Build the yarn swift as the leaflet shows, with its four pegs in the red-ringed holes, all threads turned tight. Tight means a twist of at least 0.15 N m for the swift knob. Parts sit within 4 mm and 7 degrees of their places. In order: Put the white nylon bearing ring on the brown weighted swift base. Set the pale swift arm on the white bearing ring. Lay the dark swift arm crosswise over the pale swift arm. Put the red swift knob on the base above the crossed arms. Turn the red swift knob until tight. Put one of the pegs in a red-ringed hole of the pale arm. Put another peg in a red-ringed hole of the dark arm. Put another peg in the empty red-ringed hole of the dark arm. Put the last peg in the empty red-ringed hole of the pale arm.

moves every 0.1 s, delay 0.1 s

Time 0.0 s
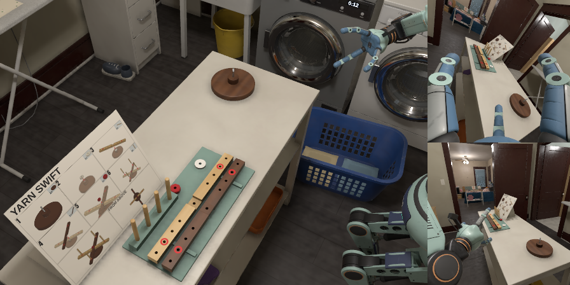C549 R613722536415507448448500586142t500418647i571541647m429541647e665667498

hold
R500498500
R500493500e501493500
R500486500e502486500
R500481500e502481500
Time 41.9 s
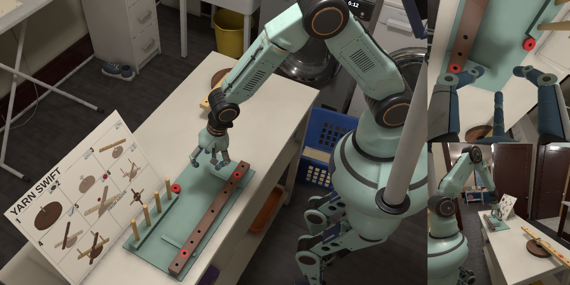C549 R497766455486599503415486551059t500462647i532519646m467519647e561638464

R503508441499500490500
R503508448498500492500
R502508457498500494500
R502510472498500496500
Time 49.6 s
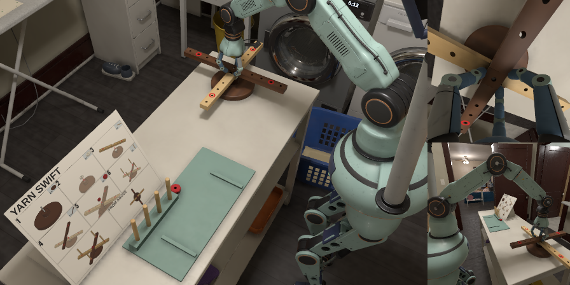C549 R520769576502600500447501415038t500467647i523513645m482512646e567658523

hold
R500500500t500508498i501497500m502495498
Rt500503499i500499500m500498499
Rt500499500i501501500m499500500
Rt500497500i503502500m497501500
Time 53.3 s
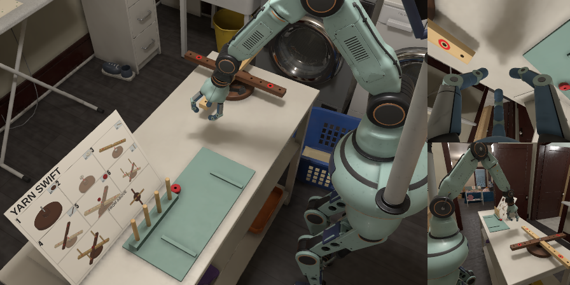C549 R493761507470595509465498406045t500470647i526515647m474515647e565636485

R481507451497495497500
R481507451497495495500
R481507451496495493500
R480507452495495491500
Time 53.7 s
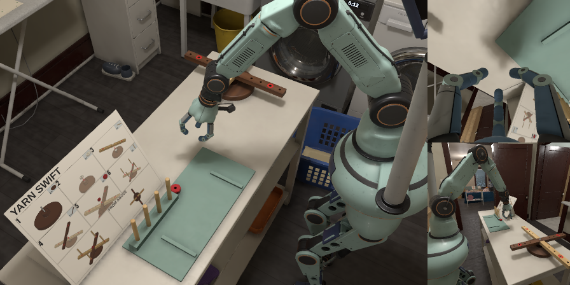C549 R485764485475597503473496404045t500470647i526515647m474515647e558641477

R480508451494495490500
R481509451495496490500
R481510452495497491500
R483511457495497493500
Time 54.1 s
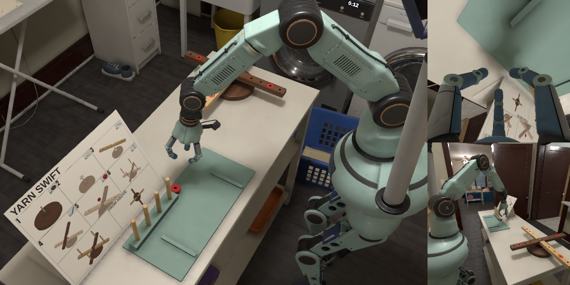C549 R476767464490599495478493403045t500470647i526515647m474515647e548652469

R486511465496497495500
R492511478
R496510490498500500500
R499506497
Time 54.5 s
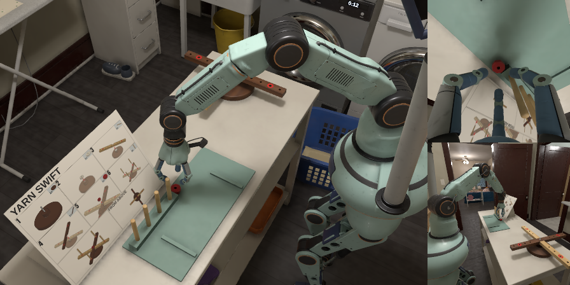C549 R471772451496599491480490402045t500470647i526515647m474515647e543659464

R500502500
hold
hold
R500506501500502500500
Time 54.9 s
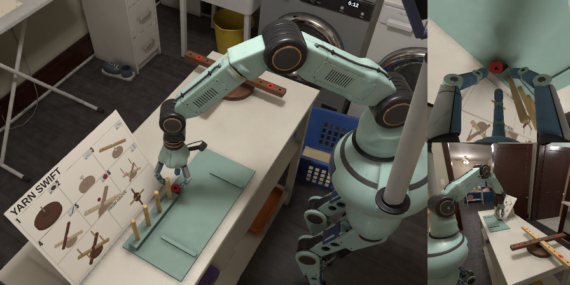C549 R471773450496599490480489403045t500470647i526515647m474515647e543660464

R500513501500504499500
R500521501500506499500
R500525501500506500500
R500521501
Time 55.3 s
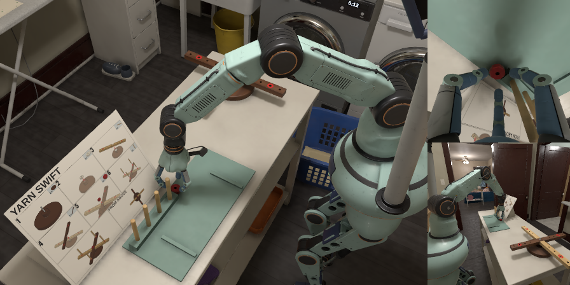C549 R471782451496599490473489404045t500470647i526515647m474515647e540665464

R500514500
R500507500500501500500
R500502500
hold
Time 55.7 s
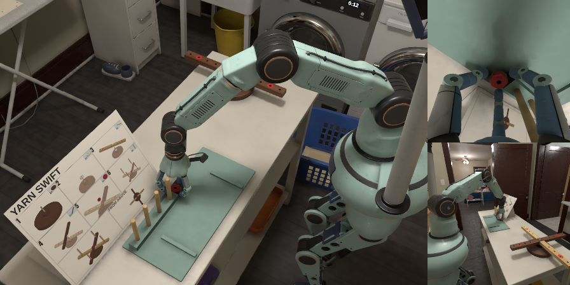C549 R471786451496599490471489405045t500470647i526515647m474515647e539667464

hold
Rt500506500i496497500m504498500
hold
Rt500506500i496497500m504498500
Rt500506500i495497500m504497500
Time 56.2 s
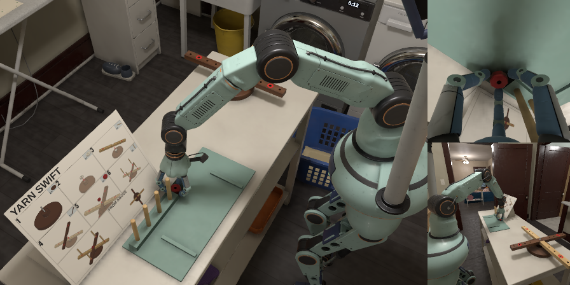C549 R471786451496599490471489405036t500475647i522513647m477513647e539667464

Rt500506500i495498500m504497500
Rt500506500i495497500m504497500
Rt500504498i496497498m504498498
Rt500509495i489493494m512493494
